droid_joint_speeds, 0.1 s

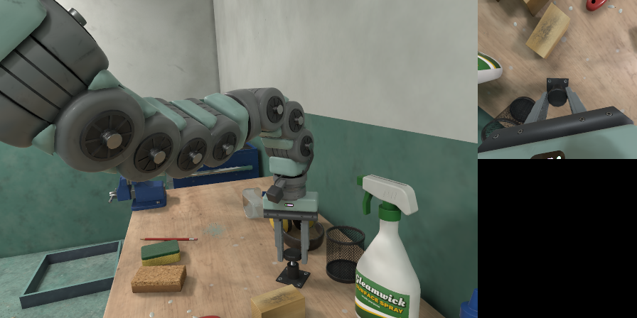R joints -24 14 -17 14 -25 -33 153, 503 421 56, 0 0 -100, -94 34 0, 41. Torso joints 498. Base. Camera 379 -201 434, 3 97 -23, 100 -5 -7

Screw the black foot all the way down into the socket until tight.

[0.00, 0.00, 0.00, 0.00, 0.01, 0.00, 0.14, 0.70, 0.000, 0.000, 0.000, 0.00]
